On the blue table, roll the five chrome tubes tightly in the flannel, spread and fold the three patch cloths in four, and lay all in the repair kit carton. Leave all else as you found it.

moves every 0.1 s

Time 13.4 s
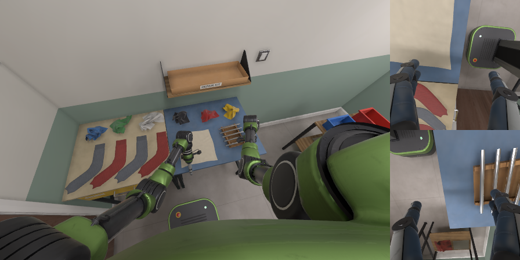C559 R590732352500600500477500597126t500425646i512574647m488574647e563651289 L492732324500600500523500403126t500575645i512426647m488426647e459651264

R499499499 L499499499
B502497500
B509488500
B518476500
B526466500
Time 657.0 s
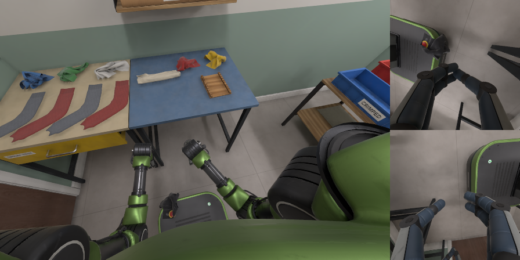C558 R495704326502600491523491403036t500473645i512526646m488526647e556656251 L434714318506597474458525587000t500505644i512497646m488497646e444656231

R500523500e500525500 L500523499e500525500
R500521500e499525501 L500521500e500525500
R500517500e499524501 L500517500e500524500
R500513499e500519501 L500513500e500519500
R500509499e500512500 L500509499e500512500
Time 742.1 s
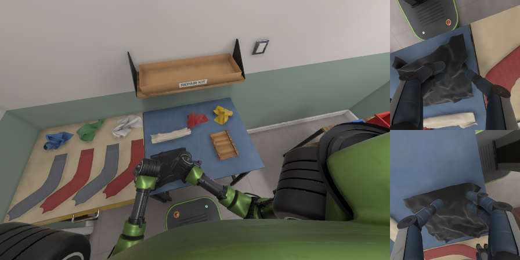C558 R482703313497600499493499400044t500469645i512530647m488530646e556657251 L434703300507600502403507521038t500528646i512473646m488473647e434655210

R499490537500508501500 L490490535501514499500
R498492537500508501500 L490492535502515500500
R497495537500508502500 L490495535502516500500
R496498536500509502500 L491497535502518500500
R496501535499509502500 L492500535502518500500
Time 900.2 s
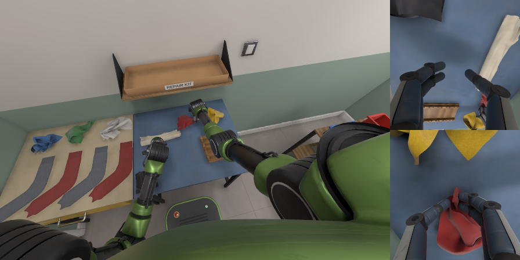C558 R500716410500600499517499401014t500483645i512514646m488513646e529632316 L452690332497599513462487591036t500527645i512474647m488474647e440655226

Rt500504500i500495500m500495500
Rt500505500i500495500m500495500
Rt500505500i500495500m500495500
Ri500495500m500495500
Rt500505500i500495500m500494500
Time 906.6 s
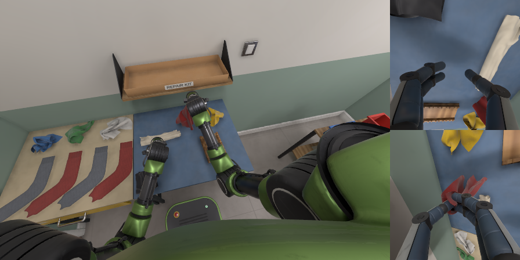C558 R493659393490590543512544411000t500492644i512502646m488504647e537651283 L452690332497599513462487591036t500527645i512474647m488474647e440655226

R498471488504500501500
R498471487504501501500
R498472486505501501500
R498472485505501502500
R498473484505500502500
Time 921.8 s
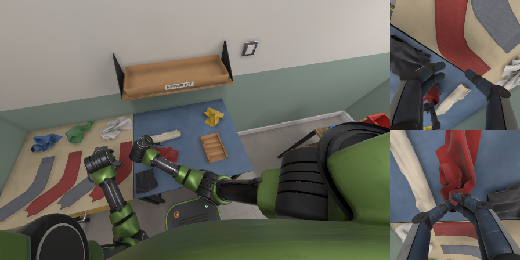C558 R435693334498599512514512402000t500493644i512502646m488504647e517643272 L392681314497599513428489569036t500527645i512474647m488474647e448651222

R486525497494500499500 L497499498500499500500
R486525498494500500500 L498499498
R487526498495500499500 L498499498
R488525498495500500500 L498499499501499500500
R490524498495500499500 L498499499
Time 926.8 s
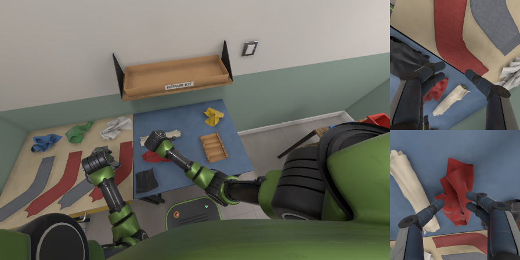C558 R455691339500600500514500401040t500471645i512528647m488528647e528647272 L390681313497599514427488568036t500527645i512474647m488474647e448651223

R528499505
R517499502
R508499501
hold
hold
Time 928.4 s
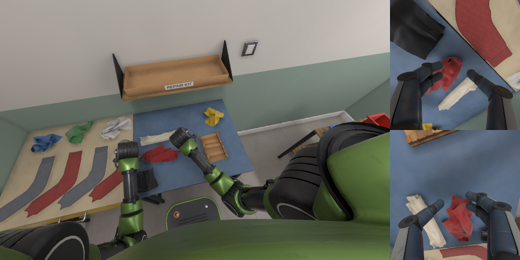C558 R482694344500600500509500400040t500471645i512528647m488528647e542654266 L417688327497600509424492565044t500531645i512470647m488470647e443655228

R528497500500502500500 L548509519498497499500
R528498499500502499500 L547510519498498498500
R527498498500502499500 L547511519498498498500
R527498498500502500500 L547512519497498498500
R527498498500502500500 L546514518497497499500
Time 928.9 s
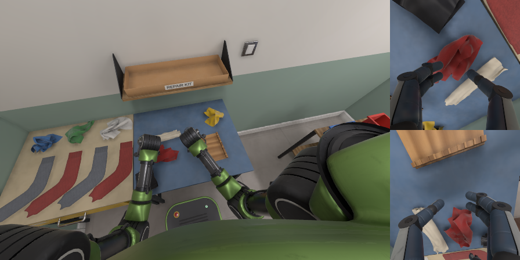C558 R492693344500600500506500400040t500471645i512528647m488528647e547655260 L435693335498600506422495562044t500531645i512470647m488470647e442655238

R527499498500502500500 L546516518497497499500
R526499497500502500500 L544519518498497499500
R525499496500502500500 L542522518498497498500
R523499496500502500500 L538524517498497498500
R520500496500502499500 L533525515498497498500
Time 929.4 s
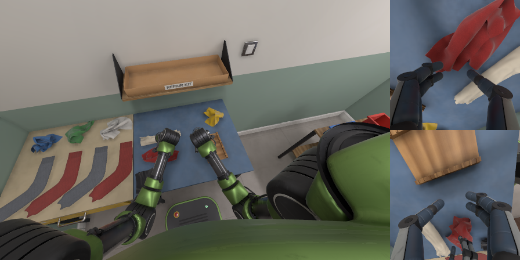C558 R505693343499600500503500400040t500471645i512528647m488528647e551655255 L456702344500600501419499558044t500531645i512470647m488470647e447653250

R516500497500502499500 L526522511498498499500
R511500497 L519517508499498499500
R506499498 L510510504499499499500
hold
hold
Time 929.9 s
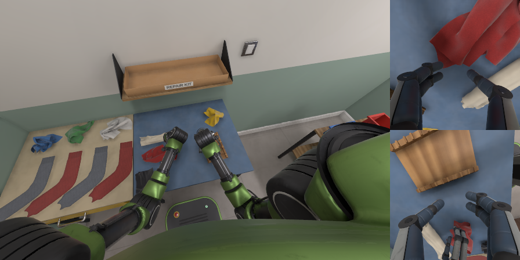C558 R509693342500600500501500400040t500471645i512528647m488528647e552655252 L464709347501600499417501556044t500531645i512470647m488470647e450651256

hold
R500500499
hold
hold
L499500499
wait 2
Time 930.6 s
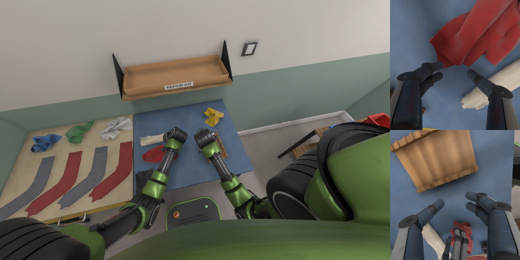C558 R509693342500600500501500400040t500471645i512528647m488528647e553655252 L464709347501600499417501556044t500531645i512470647m488470647e450652256

hold
R500499499 L497505497
L494510496
L494514496
L497514497
L499512499
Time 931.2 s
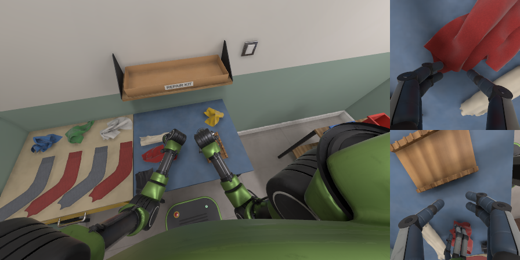C558 R509693342500600500501500400040t500471645i512528647m488528647e553655252 L462713347501600499417502556044t500531645i512470647m488470647e449652255

L500510499
L500506500
L500504499
hold
hold
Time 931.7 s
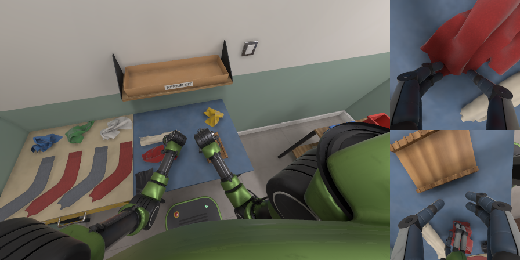C558 R509693342500600500501500400040t500471645i512528647m488528647e553655252 L462716347501600499417501556044t500531645i512470647m488470647e449652256

hold
L501501498500501500500t500509500i500491500m500491500
L502501497500502500500t500520500i500483500m500480500
L502501496500503500500t500532499i500476500m500468498
L502501495500504500500t500540496i500468499m500460496
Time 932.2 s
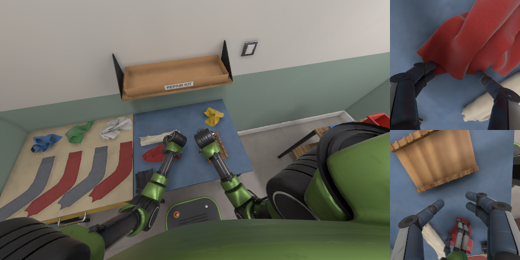C558 R509693342500600500501500400040t500471645i512528647m488528647e553655252 L462717346501600499419501558087t500554646i512453647m488448647e449652255

L503501495500504500500t500537493i500468497m500462493
L503500495500504500500t500514498i500472495m500485498
L503499496500504500500t500497502i500486497m500503502
L502499496500504500500t500489504i500502501m500511504
L502500495500503500500i500509503
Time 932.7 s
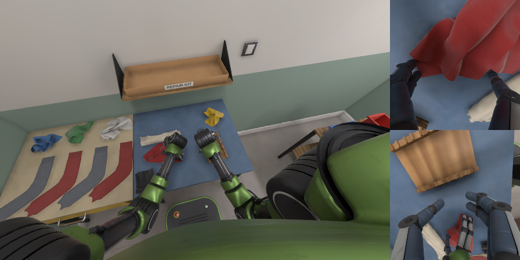C558 R509693342500600500501500400040t500471645i512528647m488528647e553655252 L464717344501600499423501563126t500571644i512425645m488430646e449652253

L502500495500503500500
L502499495501503500500t500498501i500506502
L502499496501504500500
L502499496500504500500i500502500
L502500495500504500500
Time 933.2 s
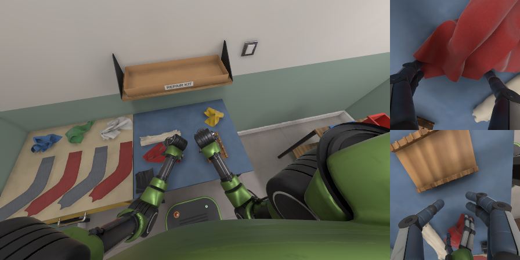C558 R509693342500600500501500400040t500471645i512528647m488528647e553655252 L465717343501600499426501567118t500568646i512433647m488433646e448653251

L502500495500503500500
L502500495500503500500
L502499495500503500500
L502499495500504500500
L502499495500504500500
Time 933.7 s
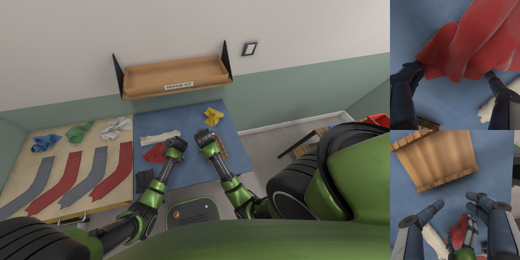C558 R509693342500600500501500400040t500471645i512528647m488528647e553655252 L465717341500600499430501571118t500568646i512434647m488433646e447653249

L502500495500504500500
L501500495500503500500
L501500495500503500500
L501499495501503500500
L501499495501504500500
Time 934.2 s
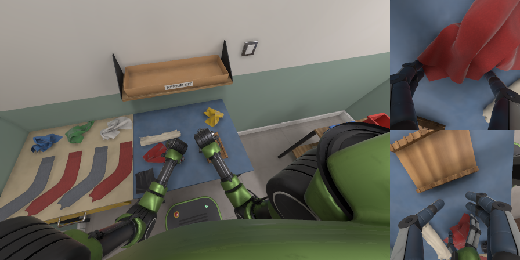C558 R509693342500600500501500400040t500471645i512528647m488528647e553655252 L466717339500600499433501574118t500568646i512434647m488433646e447654246

L501499495500504500500
L501500495500503500500
L501500496500502500500
hold
hold
Li500499500
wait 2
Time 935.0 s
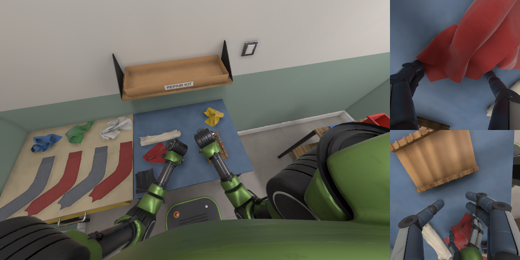C558 R509693342500600500501500400040t500471645i512528647m488528647e553655252 L466717338500600500436500577118t500568646i512433646m488433646e446654244

R500500499501503500500 L500494499
R500500499501506500500 L500488499
R500500499500511500500 L500480499
R499500499500514500500 L498475499500500499500
R496500500500517500500 L493474499500498498500
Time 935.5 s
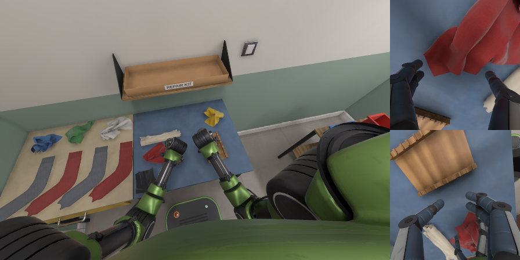C558 R509693342500600500488500401040t500471645i512528647m488528647e552655253 L466710338501600500436501577118t500568646i512433646m488433646e446654244

R493501501500518500500 L487477499501497497500
R494500501500513500500 L489484498501497498500
hold
hold
L500499499500500500500
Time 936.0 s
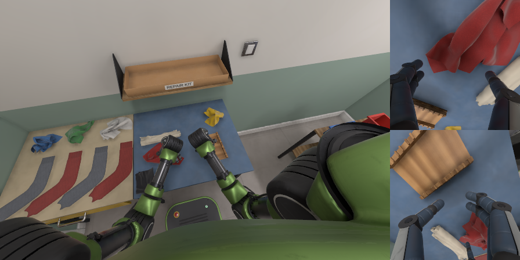C558 R508693343500600500474500403040t500471645i512528647m488528647e551655256 L463705338503600501434502575118t500568646i512433646m488433646e445654242

hold
R499500499500501500500m500499500 L498499500t500496500i500505500m500505500
R493500501500507500500t500504499i500497499m500496499 L487493499500498498500t500488500i500512500m500512500
R486501502500513500500t500501500i500499500m500499500 L475487498501496497500i500512500m500512500
R480501504500518500500 L465485496501495495500t500489500i500512500m500512500
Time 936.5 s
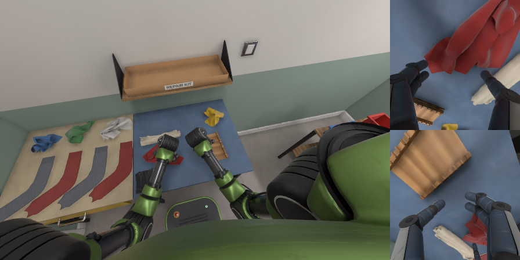C558 R505694344500600500465500406037t500473645i512527646m488526646e549655258 L458702337506600501432503573097t500557646i512444647m488444646e444654242

R477502504500520500500 L461486496501495495500t500489500i500512500m500512500
R473503504500520500500 L458489496501495494500t500489500i500512500m500512500
R469505503500520500500 L456491496501494494500t500489500i500512500m500512500
R465506503500520500500 L454493496501494494500t500489500i500512500m500512500
R463507503500519500500 L454494496501494494500t500489500i500512500m500512500
